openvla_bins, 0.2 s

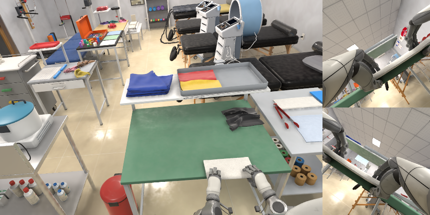R 480 371 1173, -18 -3 98, -22 -97 -7, 26, tips 15 27 134, 25 70 136, 7 70 135, -11 70 132. L 312 385 1179, 24 -7 97, -3 100 8, 28, tips 15 -27 134, 25 -70 136, 6 -72 135, -11 -70 131. Base. Camera 1028, -10 -81 -57

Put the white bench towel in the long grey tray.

128 128 127 128 128 128 43 128 130 128 128 125 128 128 126 128 128 125 128 128 128 127 128 128 128 48 128 126 128 128 131 128 128 130 128 128 131 128 128 128 128
